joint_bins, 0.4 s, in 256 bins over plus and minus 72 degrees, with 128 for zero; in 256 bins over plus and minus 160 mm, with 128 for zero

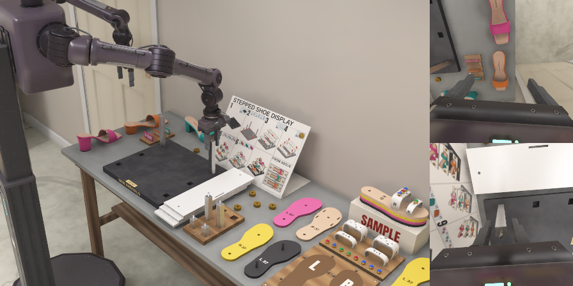R joints 79 29 -112 51 -62 9 16, 590 -291 156, 0 0 -100, -99 -17 0, 40. L joints 105 48 -125 97 -65 6 137, 493 278 269, 0 0 -100, 0 100 0, 110. Torso joints 928. Base. Camera -384 -1735 1106, 50 73 -48, 83 -56 1

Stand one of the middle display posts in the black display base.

139 145 132 150 118 124 129 103 128 128 128 128 128 128 128 255 128 128 128 128
